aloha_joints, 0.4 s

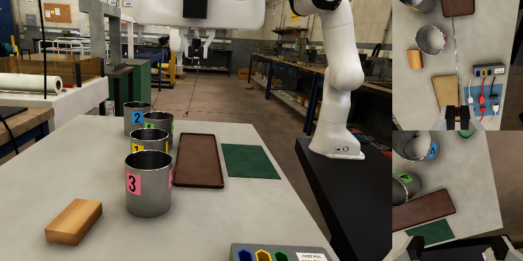R joints -3 18 23 92 -8 71 -149, 680 -170 280, 0 0 -100, -17 -99 0, 80. L joints 19 -16 -22 121 -6 75 -86, 536 402 345, -1 0 -100, -100 -7 1, 6. Camera 455 852 364, 15 -93 -32, -98 -18 6
[0.335, -0.280, -0.378, 2.107, -0.103, 1.303, -1.499, 0.07, -0.049, 0.312, 0.403, 1.607, -0.131, 1.246, -2.595, 1.00]

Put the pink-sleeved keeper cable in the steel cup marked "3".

[0.278, -0.136, -0.488, 1.962, -0.068, 1.301, -1.668, 0.00, -0.049, 0.313, 0.403, 1.606, -0.131, 1.247, -2.596, 1.00]
